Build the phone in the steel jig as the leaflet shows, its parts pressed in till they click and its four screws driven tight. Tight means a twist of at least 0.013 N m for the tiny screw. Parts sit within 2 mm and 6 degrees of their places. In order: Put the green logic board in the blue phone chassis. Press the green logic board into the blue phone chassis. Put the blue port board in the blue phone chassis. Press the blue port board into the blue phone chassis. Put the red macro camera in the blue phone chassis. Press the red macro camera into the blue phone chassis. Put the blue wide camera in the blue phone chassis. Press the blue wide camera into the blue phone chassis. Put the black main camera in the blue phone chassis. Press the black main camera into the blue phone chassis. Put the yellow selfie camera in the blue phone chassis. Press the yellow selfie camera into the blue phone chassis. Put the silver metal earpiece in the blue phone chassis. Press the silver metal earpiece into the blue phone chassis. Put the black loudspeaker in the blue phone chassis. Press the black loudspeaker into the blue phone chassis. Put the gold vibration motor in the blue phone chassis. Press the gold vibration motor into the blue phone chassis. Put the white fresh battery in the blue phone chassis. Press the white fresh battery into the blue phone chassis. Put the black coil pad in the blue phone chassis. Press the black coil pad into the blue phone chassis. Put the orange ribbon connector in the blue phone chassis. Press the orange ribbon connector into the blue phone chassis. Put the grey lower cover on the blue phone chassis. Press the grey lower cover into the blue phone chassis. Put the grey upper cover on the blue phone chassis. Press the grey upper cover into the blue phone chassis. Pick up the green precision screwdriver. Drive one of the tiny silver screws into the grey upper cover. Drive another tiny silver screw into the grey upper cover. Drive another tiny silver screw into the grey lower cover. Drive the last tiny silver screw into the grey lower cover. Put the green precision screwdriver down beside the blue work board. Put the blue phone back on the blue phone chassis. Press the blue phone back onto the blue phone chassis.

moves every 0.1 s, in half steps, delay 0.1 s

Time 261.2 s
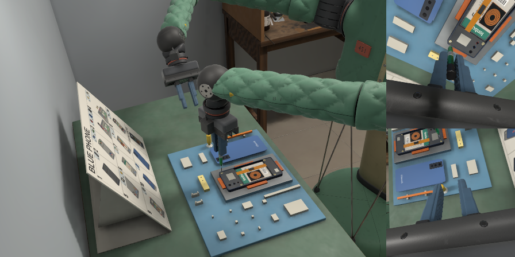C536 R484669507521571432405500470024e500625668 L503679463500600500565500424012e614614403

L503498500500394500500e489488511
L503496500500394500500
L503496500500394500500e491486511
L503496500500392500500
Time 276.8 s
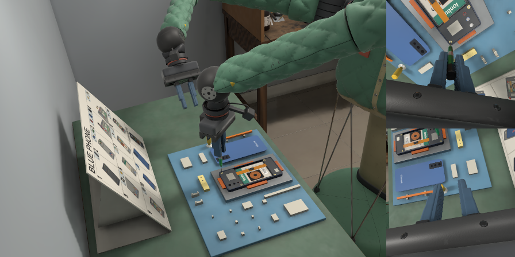C536 R484669507521571432405500470024e500625668 L503680463500600500446500416012e613570428

hold
hold
hold
L502498501
L503498502
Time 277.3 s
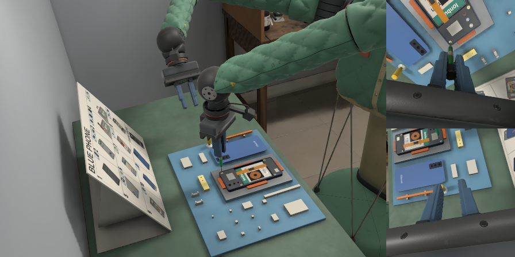C536 R484669507521571432405500470024e500625668 L503680463500600500446500416012e613570428

L503498500
L502498497
hold
L503498500
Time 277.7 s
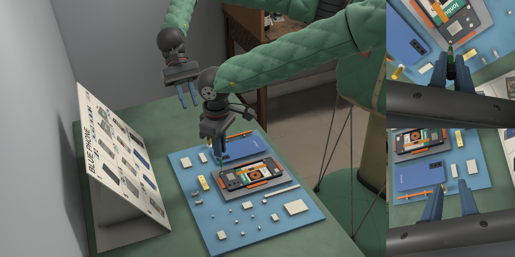C536 R484669507521571432405500470024e500625668 L503680463500600500446500416012e613570428

hold
L504498498
hold
L501498498
L503498500
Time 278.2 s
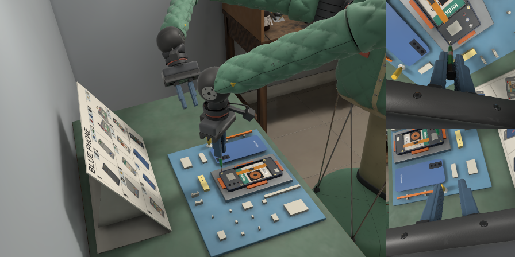C536 R484669507521571432405500470024e500625668 L503680463500600500446500416012e613570428

L506498502
L504498501
hold
hold
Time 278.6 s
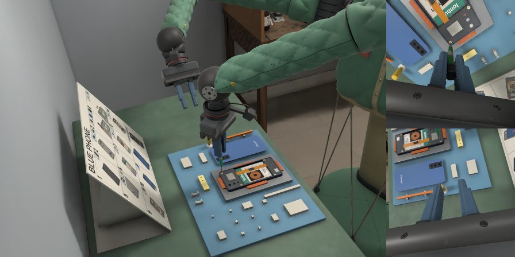C536 R484669507521571432405500470024e500625668 L503680463500600500446500416012e613570428

L503498500
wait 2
L503504500
L503508500500502500500
L503508500500518500500
L503508500501540498500e484534485
L504508498501570498500e487544475
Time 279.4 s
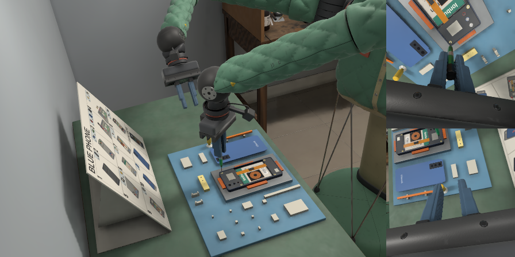C536 R484669507521571432405500470024e500625667 L503680463500600499441499419012e613571427

L503508500500592500500e489554466
L503508500500602500500e488562463
L504508498501606498500e489562466
L504508498501604498500e488558470
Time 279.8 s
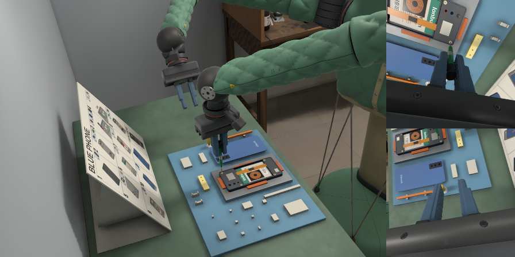C536 R484669507521571432405500470024e500625667 L503680463500600499405500469012e614578421

L504508501501604498500e488556473
L504508501500604500500e486554476
L503508500500606500500e487554477
L503508500501604498500e488552480
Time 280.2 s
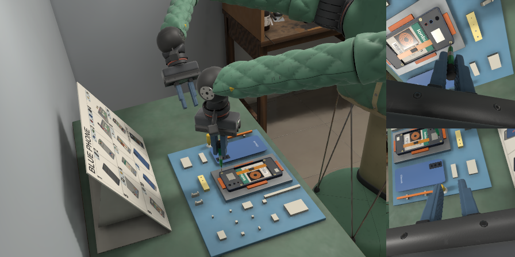C536 R484669507521571432405500470024e500625668 L503680463500600499411500546012e614587415

L503508500501602498500e486554482
L504508498500604500500e488550483
L506508499500606500500e488548486
L504508501500606500500e486546489
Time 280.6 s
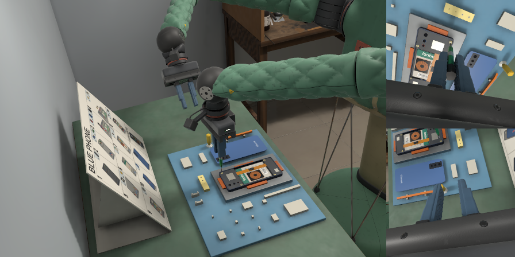C536 R484669507521571432405500470024e500625667 L503680463500600500469500595012e615595410

L503508500501606498500e485546490
L503508500501606498500e485544490
L503508500500604500500e486542492
L504508498500606500500e489542491
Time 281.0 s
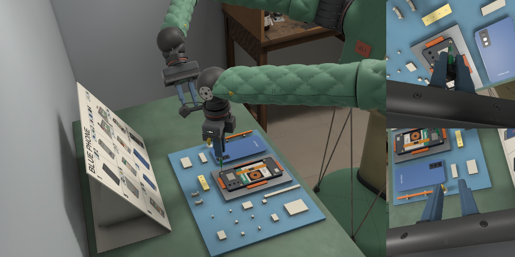C536 R484669507521571432405500470024e500625668 L503680463500600500546500589012e615601407

L504508498500606500500e488542493
L503508500500606500500e487540495
L503508500500604500500e485538496
L503508500500604500500e484538498
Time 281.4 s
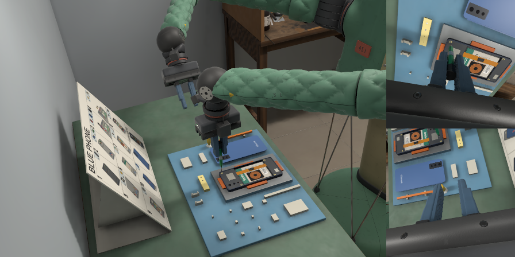C536 R484669507521571432405500470024e500625668 L503680463500600500595500530012e614607405

L504508501500604500500e487536497
L504508501500606500500e487536497
L504508498501600498500e486534499
L504508498501560498500
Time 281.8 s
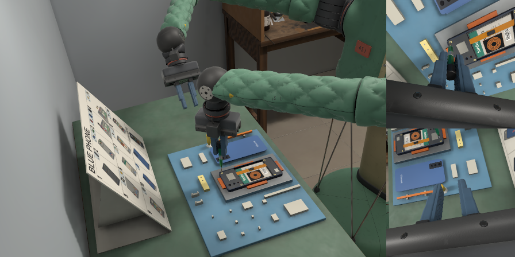C536 R484669507521571432405500470024e500625668 L503680463500600499588500453012e614612403

L504508498500520500500
hold
hold
L503508500500544500500
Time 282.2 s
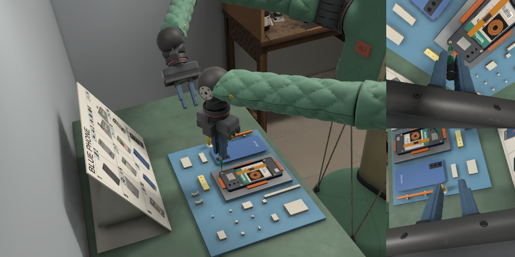C536 R484669507521571432405500470024e500625668 L503680463500600500573500431012e614613403

L503508500500588500500e487530500
L503508500501604498500e490528500
L504508498501596498500e490528500
L504508498500562500500
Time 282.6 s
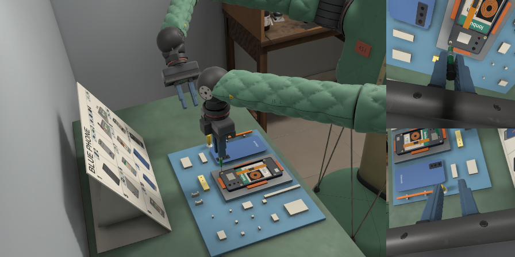C536 R484669507521571432405500470024e500625668 L503680463500600500530500405012e614616402

hold
L503508500500504500500
hold
hold
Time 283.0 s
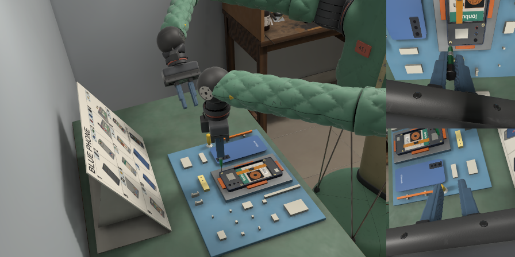C536 R484669507521571432405500470024e500625668 L503680463500600500503500400012e614618402

L503506500
L503504500
L503498500
L503492500500498500500
L503486500500488500500
L500480500499474502500
L494474498499454502500e485488513
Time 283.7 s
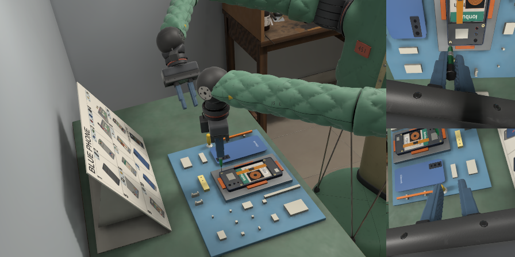C536 R484669507521571432405500470024e500625668 L503680463501600500507500400012e614617402

L490482497500436500500e482486516
L484488495500418500500e478492518
L478492493500406500500e474494520
L473494492499402502500e473492522
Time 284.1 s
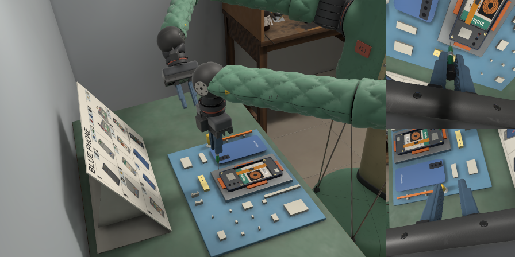C536 R484669507521571432405500470024e500625668 L500676462501600500551499414012e612613404

L474496495499400502500e471494523
L478500496500402500500e471496523
L479500494500400500500e471496523
L484502495499402502500e477496520
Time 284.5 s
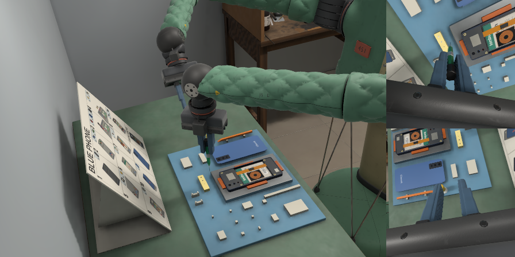C536 R484669507521571432405500470024e500625668 L494676461501600500596499473012e609609408

L487506495499400502500e477496520
L490510497500402503500e478496518
L494510498502404501500e482496516
L498508499500410500500e482498516
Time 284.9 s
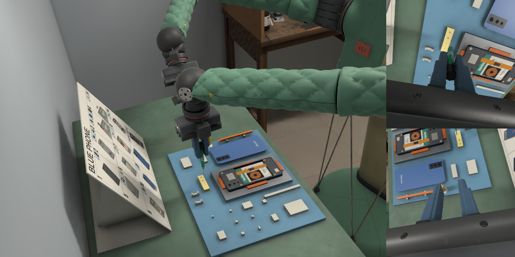C536 R484669507521571432405500470024e500625668 L490678460500600500589500546012e607606411

L500508497500420500500e483500515
L501506498500436500500e486502512
L503504500500456500500
L504502501500478500500
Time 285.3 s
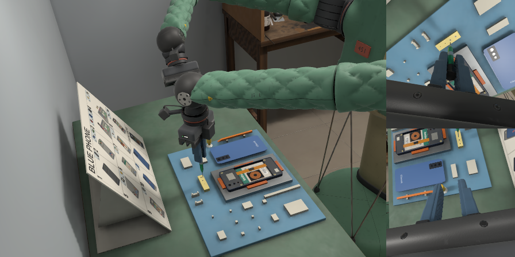C536 R484669507521571432405500470024e500625668 L489681460500600500546500589012e606603413

L503500500500492500500
hold
hold
hold
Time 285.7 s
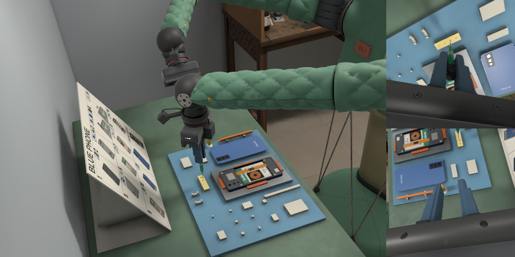C536 R484669507521571432405500470024e500625668 L489681460500600500537500593012e606603413

L503500500
L500504500
L500506500
L501504498
L503500500
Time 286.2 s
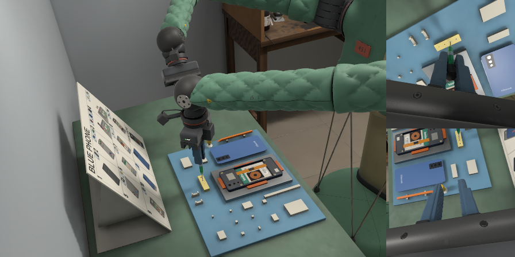C536 R484669507521571432405500470024e500625668 L489682460500600500537500593012e605604413

L503498500
hold
hold
hold
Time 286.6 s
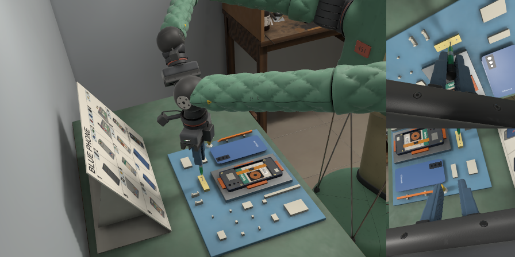C536 R484669507521571432405500470024e500625668 L489683460500600500537500593012e605604413

L503494500
L504488501
L507478501
L512472501500496500500e495494506
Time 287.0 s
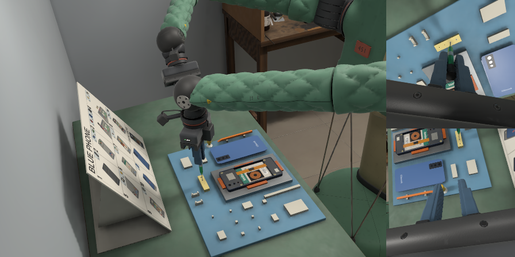C536 R484669507521571432405500470024e500625668 L489682460500600500537500593012e605604413

L523472506500484500500e502488504
L535476510500470500500e511486499
L549482513500448500500e519480495
L557484514500428500500e524472496
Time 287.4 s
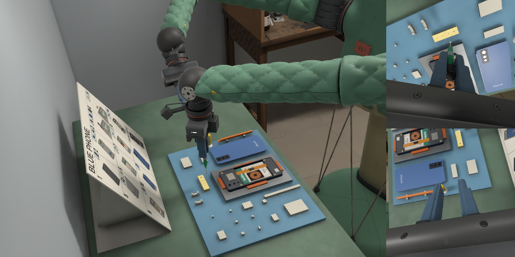C536 R484669507521571432405500470024e500625668 L493677461500600500525500597012e609599413

L563490517500412500500e525468497
L566494516500402500500e528464499
L566496519500402500500e526464503
L569496519500398500500e526462505
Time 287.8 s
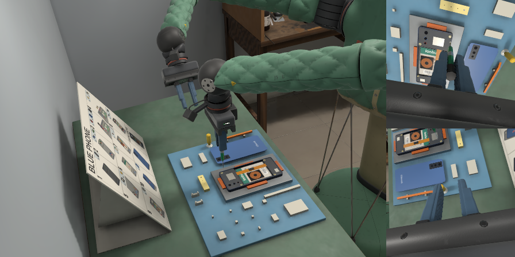C536 R484669507521571432405500470024e500625668 L506675465500600500463500593012e617589411

L564496515500400500500e524460509
L562496515502400501500e523458513
L556498516502400501500e519456518
L552498515501402498500e513458523
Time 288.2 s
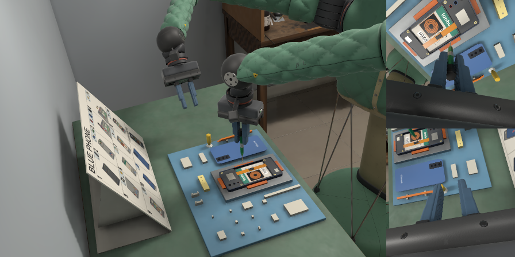C536 R484669507521571432405500470024e500625668 L520675469500600499409500541012e626578413

L549500513501406498500e509460525
L541500509500418500500e507466523
L535500507500438500500e504474518
L529502508500460500500
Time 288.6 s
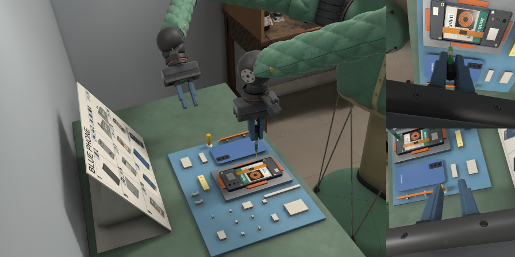C536 R484669507521571432405500470024e500625668 L530676471500600500404500473012e632566418

L523504506500480500500
L515506504500494500500
L509506502
L506504499
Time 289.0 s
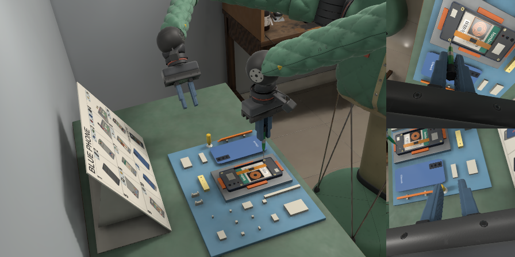C536 R484669507521571432405500470024e500625667 L534677473500600500411500455012e634563419

hold
L503498500
hold
L503498500
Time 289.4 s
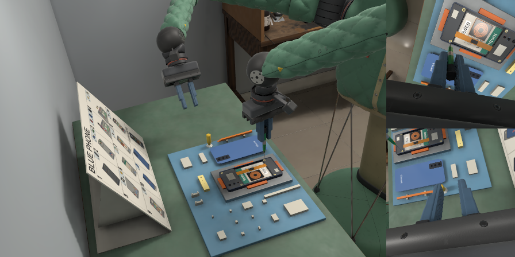C536 R484669507521571432405500470024e500625668 L534678473500600500411500455012e633564419

hold
hold
hold
hold
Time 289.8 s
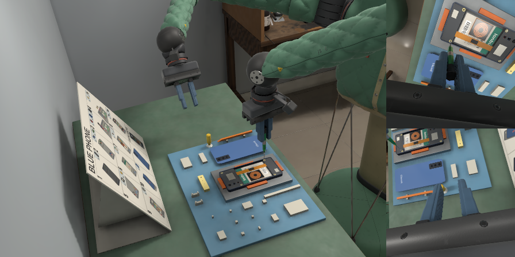C536 R484669507521571432405500470024e500625668 L534678473500600500411500455012e633564419

L503498500
L503500500
L504502498
hold
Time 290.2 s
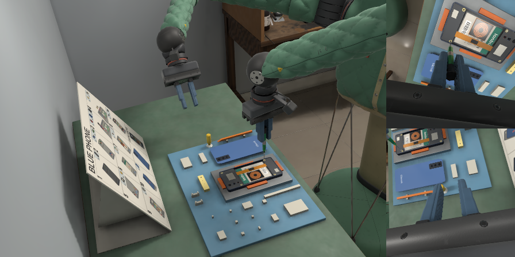C536 R484669507521571432405500470024e500625668 L534679473500600500411500455012e633564419

L503498500
hold
hold
hold
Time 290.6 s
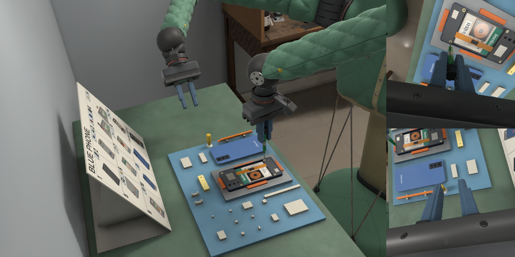C536 R484669507521571432405500470024e500625668 L535679473500600500411500455012e633564419

hold
hold
hold
hold
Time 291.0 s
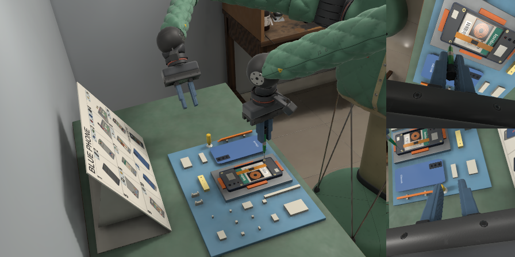C536 R484669507521571432405500470024e500625668 L534679473500600500411500455012e633564419

hold
hold
hold
hold
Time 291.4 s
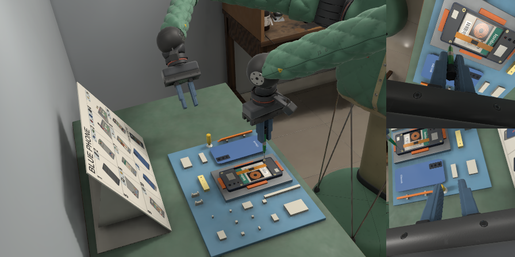C536 R484669507521571432405500470024e500625668 L534679473500600500411500455012e633564419

hold
hold
hold
hold
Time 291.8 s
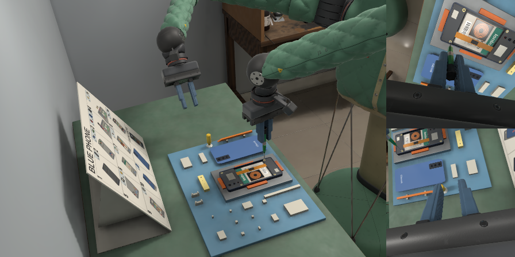C536 R484669507521571432405500470024e500625668 L534679473500600500411500455012e633564419

hold
hold
hold
hold
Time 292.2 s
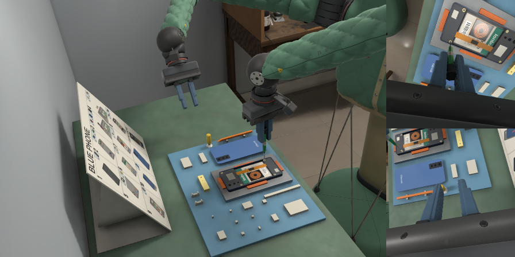C536 R484669507521571432405500470024e500625668 L534679473500600500411500455012e633564419

hold
hold
hold
hold
